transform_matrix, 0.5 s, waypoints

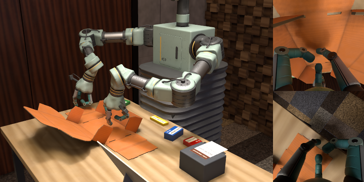R 495 -288 26, 35 -26 -90, -94 -11 -33, 9, tips 0 0 147, 17 9 108, -16 10 108. L 494 46 46, 7 -25 -97, 90 43 -4, 10, tips 0 0 146, 16 -9 108, -17 -9 108. Base. Camera 1166 1147 657, -56 -76 -34, -80 60 -1
right matrix: 0.012 -0.938 0.346 0.495 -0.960 -0.107 -0.258 -0.288 0.279 -0.330 -0.902 0.026; gripper: 0.009; thumb: 0.000 0.000 0.147; index: 0.017 0.009 0.108; middle: -0.016 0.010 0.108
left matrix: -0.423 0.903 0.070 0.494 0.870 0.427 -0.247 0.046 -0.253 -0.044 -0.967 0.046; gripper: 0.010; thumb: 0.000 0.000 0.146; index: 0.016 -0.009 0.108; middle: -0.017 -0.009 0.108
base: 0.000 0.000 0.000

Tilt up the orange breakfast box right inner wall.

right matrix: 0.011 -0.938 0.346 0.495 -0.953 -0.115 -0.281 -0.284 0.303 -0.327 -0.895 0.013; gripper: 0.010; middle: -0.016 0.009 0.109
left matrix: -0.422 0.904 0.070 0.494 0.870 0.426 -0.247 0.045 -0.253 -0.043 -0.966 0.014; thumb: 0.000 0.001 0.146
